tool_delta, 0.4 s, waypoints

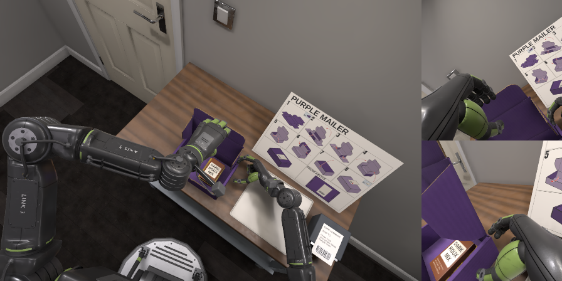R 168 901 292, -80 59 12, 15 2 99, 66, tips 15 6 125, 24 87 126, 6 87 125, -10 40 66, -21 39 60. L 71 659 302, 25 90 35, -51 43 -75, 40, tips 15 -20 124, 21 -74 125, 4 -74 125, -13 -75 122, -27 -76 109. Base. Camera 1810, 6 91 42, 100 -7 0

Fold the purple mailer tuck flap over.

R499500500t500500500i500500500m500500500r500500499l500500500 L531464485517500500500t500500500i500500500m500500500r500500500l500500500 B500500500
